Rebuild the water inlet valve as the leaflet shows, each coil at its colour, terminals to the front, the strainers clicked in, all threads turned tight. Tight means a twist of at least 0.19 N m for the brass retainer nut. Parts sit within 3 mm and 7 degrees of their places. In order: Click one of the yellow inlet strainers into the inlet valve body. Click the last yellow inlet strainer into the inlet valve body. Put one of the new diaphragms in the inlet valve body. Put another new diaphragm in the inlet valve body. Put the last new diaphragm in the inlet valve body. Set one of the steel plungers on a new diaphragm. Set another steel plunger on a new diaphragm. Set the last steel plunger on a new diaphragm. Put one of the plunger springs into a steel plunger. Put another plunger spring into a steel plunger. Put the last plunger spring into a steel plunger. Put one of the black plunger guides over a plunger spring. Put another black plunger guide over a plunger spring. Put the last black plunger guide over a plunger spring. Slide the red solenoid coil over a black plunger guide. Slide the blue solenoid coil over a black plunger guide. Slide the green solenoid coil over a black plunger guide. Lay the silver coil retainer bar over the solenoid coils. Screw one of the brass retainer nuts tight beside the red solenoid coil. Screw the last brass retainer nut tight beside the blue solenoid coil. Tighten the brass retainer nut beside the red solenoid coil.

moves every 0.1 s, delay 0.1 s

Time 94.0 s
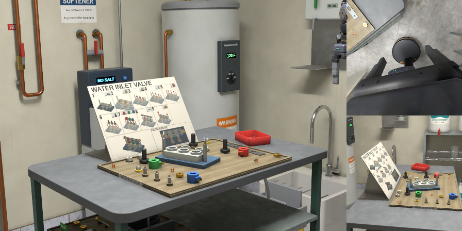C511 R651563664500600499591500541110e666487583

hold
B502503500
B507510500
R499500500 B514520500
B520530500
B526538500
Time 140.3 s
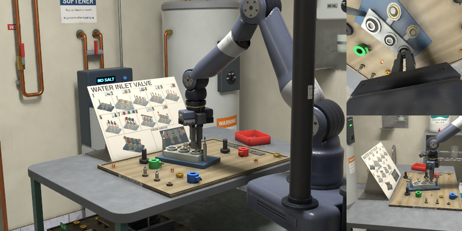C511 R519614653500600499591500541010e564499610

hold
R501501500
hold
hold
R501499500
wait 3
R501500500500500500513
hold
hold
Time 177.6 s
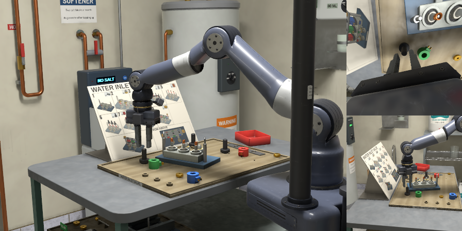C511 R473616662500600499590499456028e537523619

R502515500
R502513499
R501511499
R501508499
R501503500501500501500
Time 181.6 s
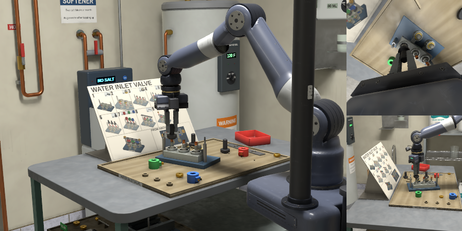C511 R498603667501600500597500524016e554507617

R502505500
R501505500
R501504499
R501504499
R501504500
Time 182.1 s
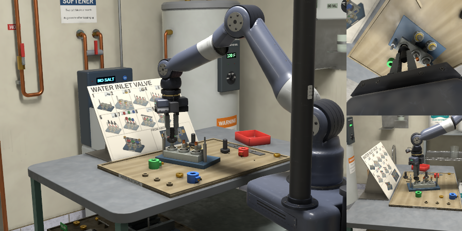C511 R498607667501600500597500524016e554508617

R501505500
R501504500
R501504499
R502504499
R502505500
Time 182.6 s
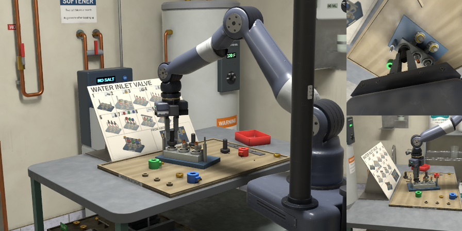C511 R498609667501600500597500524016e553509618

R501505500
R501505499
R501504499
R502503500
hold
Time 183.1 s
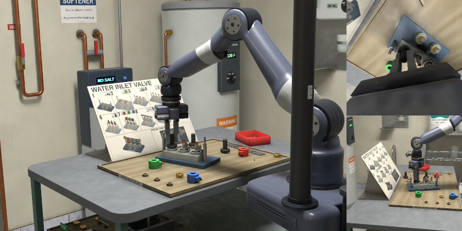C511 R498612668501600500597500524016e552510619

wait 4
R501500499
hold
R502500499
hold
hold
R502500499500500500513
hold
hold
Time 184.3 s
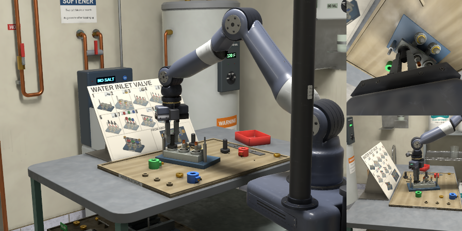C511 R498613667500600500597500524023e552510619

hold
R501492500
R501479500
R504469506
R509464516
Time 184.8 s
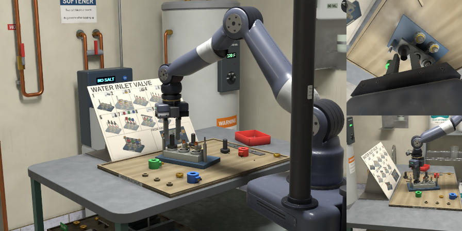C511 R498607668500600500597500524029e554507617

R514473529
R517491539
R519506544
R520512545
R520513545
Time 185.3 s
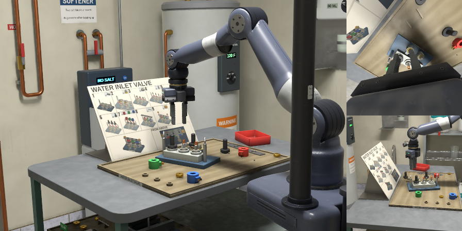C511 R506600687500600499597500524029e557512628

R520515544
R520517543
R519519542
R516519535
R512518525
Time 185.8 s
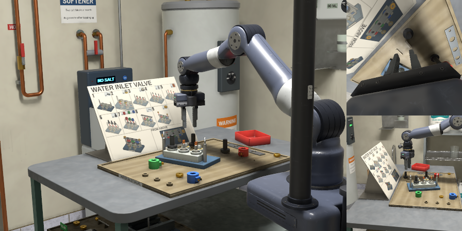C511 R517610711500600499597500524029e559527643

R508513515
hold
R501500500
hold
hold
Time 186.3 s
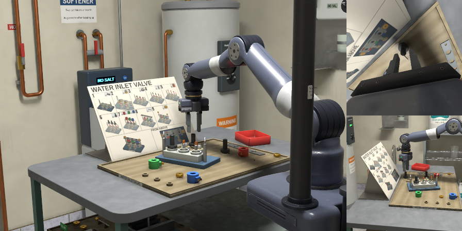C511 R519615716500600500597500524029e559531646

hold
hold
R500499499
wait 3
R500505500
R500511500
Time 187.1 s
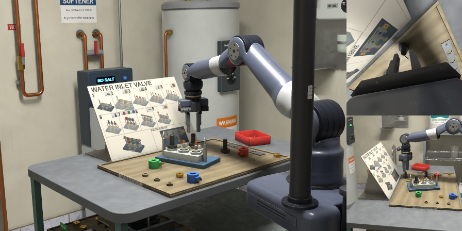C511 R519615716500600500597500524029e559531646

R500515499
R501514499
R501511499
R501508500
hold
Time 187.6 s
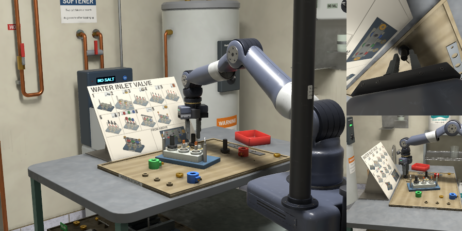C511 R519622716500600500597500524029e558534647

hold
hold
hold
R501499499500500500478
hold
hold
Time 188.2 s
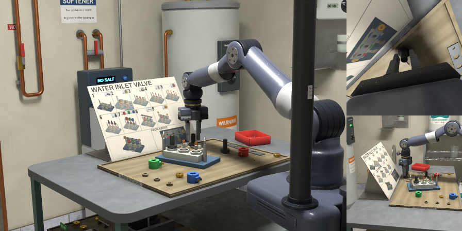C511 R519623716500600500597500524021e558534647

hold
hold
hold
R501497499
R501487494
R501475487
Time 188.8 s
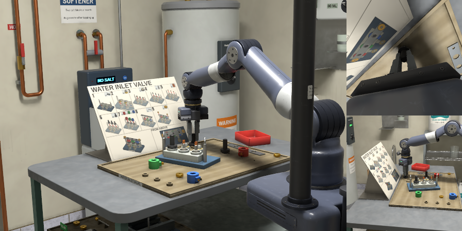C511 R519622716500600500597500524016e558532646

R501470473
R501472459
R501475452
R501477450
R501479450
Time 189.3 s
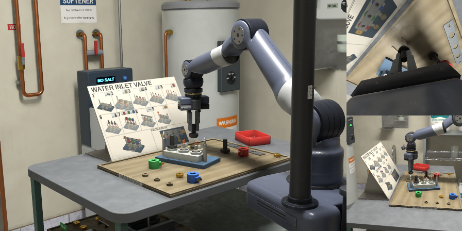C511 R519608697500600500597500524016e562512630

R501480449
R501482448
R502484447
R501487449
R501492450
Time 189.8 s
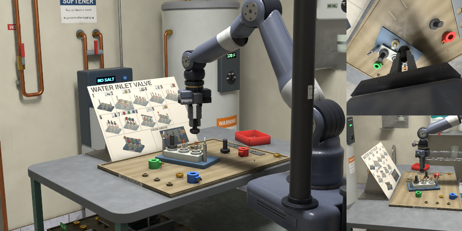C511 R519598669500600500597500524016e568497611

R501503460
R501511472499500500500
R501509487
hold
R501499500
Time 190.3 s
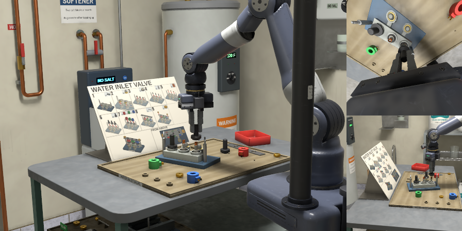C511 R519601653500600500597500524016e569494605

hold
hold
R500501500
R500503500
R501504500
R501505500
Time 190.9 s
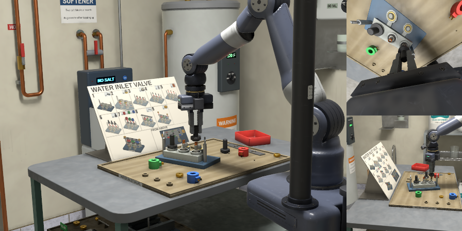C511 R518602653500600500597500524016e569495605

R501505500
R501505500
R501504500
R501504500
R501505499
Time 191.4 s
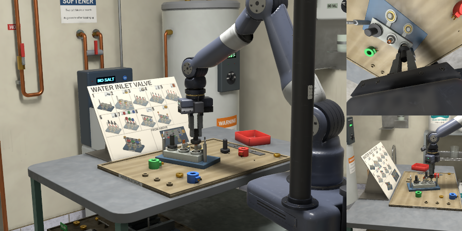C511 R518605653500600500597500524016e568495606

R501505499
R501505500
R501505500
R501505500
R501505500
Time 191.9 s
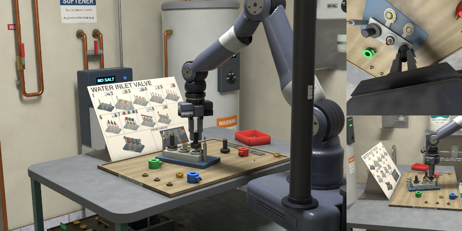C511 R518608653500600500597500524016e566496608

R501505500
R501504500
R501504499
R501505499
R501505500
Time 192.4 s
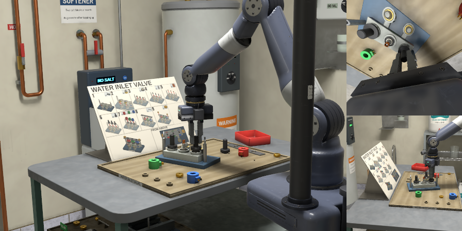C511 R518611653500600500597500524016e565497609

R501504500
R501502500
hold
hold
R501500500500500500513
hold
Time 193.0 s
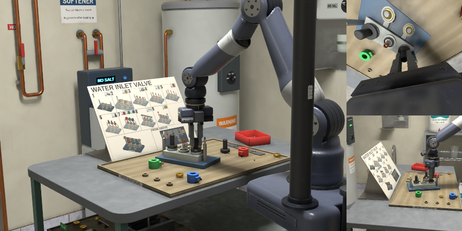C511 R518612653500600500597500524018e565498609

hold
hold
R501492500
R502478500
R508469507
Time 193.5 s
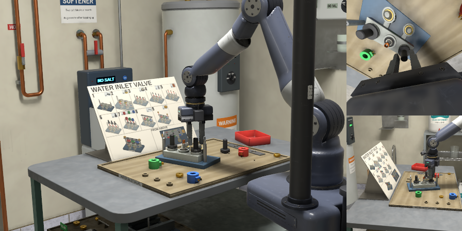C511 R518608653500600500597500524029e567496608

R517468519
R525480531
R530496539
R532510541
R533516541
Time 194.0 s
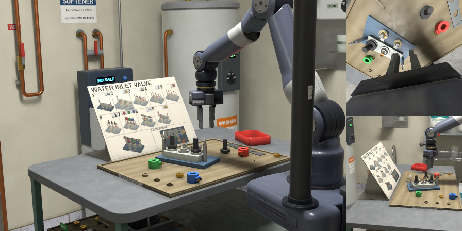C511 R532601670500600499597500524029e573496613

R532519540
R531521539
R526522533
R520521524
R512515513
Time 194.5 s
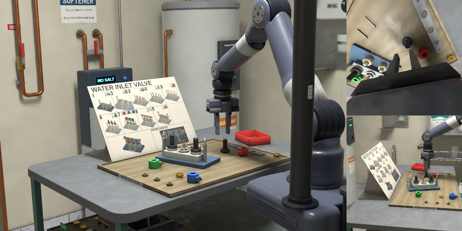C511 R546613689500600499597500524029e575504627

R505506505
hold
hold
hold
R500506500
R500512500
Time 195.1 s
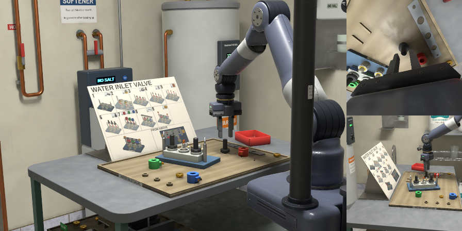C511 R547615690500600499597500524029e575505629

R500515500
R501514499
R501512499
R501508499
R501504499
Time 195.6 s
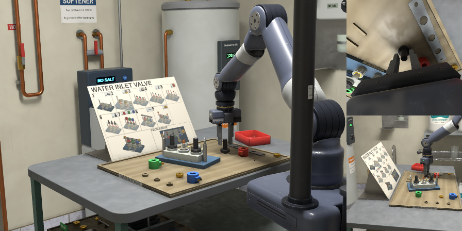C511 R547622690500600499597500524029e574508632

hold
hold
hold
R500499500500500500479
hold
hold
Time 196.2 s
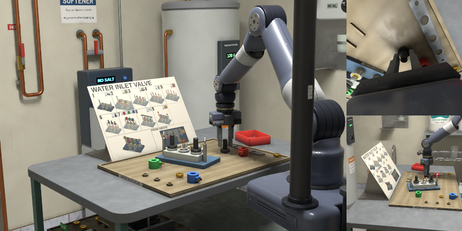C511 R547623690500600499597500524023e573508633

R501499499
hold
hold
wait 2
R499493498
R495481495
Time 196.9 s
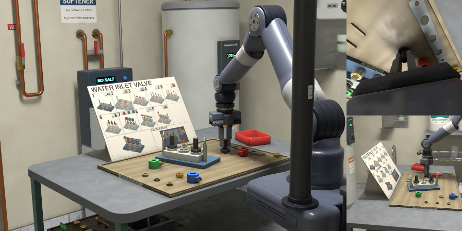C511 R547623690500600499597500524016e573508632

R486471488
R475468479
R468470473
R465472471
R464474470
